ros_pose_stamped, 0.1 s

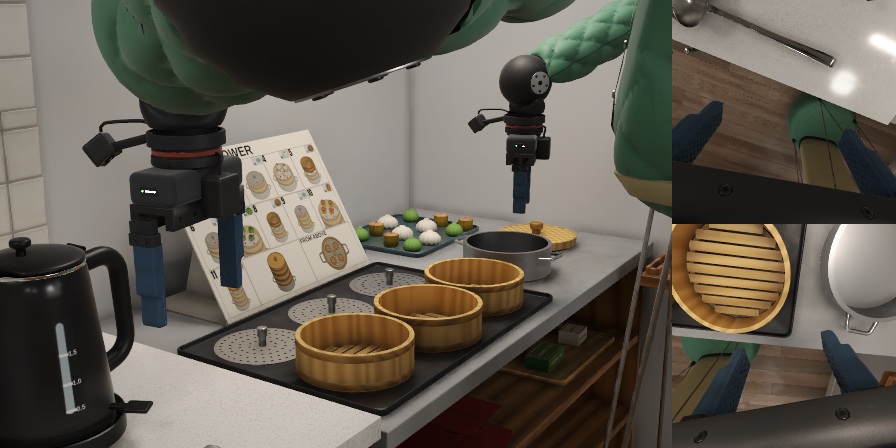R 412 -459 177, 0 0 -100, 18 -98 0, 69. L 481 407 265, 0 0 -100, 0 -100 0, 110. Base. Camera 2 1055 529, 44 -86 -25, -89 -45 -1
right_pose: {position: {x: 0.4122, y: -0.4590, z: 0.1768}, orientation: {x: -0.996, y: -0.089, z: 0.001, w: 0.000}}
right_gripper: {position: 0.0686}
left_pose: {position: {x: 0.4812, y: 0.4068, z: 0.2649}, orientation: {x: -1.000, y: 0.000, z: 0.001, w: 0.000}}
left_gripper: {position: 0.1100}
base: {forward: 0.0000, left: 0.0000, turn_left: 0.000}

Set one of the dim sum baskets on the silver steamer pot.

right_pose: {position: {x: 0.4127, y: -0.4103, z: 0.1505}, orientation: {x: -0.978, y: -0.210, z: 0.002, w: 0.001}}
right_gripper: {position: 0.0296}
left_pose: {position: {x: 0.4816, y: 0.4069, z: 0.2647}, orientation: {x: -1.000, y: 0.000, z: 0.001, w: 0.000}}
base: {forward: 0.0000, left: -0.0001, turn_left: 0.000}
